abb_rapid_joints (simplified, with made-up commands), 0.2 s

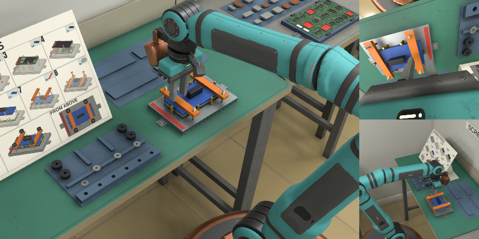R joints -13 -25 124 0 80 5, 394 76 75, 0 0 -100, -13 99 0, 26. Camera -451 742 984, 57 -46 -68, -58 -81 6
MoveAbsJ [-12.8,-24.8,124.3,0.1,80.5,5.0], v10, fine, tool0;
g_MoveTo 26.1;

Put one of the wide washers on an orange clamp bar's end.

MoveAbsJ [-21.8,-24.7,123.5,0.1,81.3,14.0], v200, fine, tool0;
